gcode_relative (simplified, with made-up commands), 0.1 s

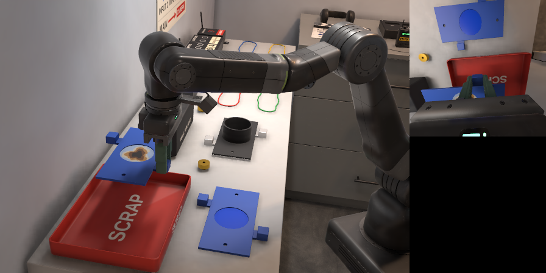R 95 624 974, 0 -1 -100, -86 52 0, 23. Base. Camera -682 848 1483, 81 -32 -48, -35 -94 5

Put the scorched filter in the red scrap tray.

G91 G1 X-16.6 Y9.3 Z-10.7 A0.0 B0.0 C0.0 S0.0
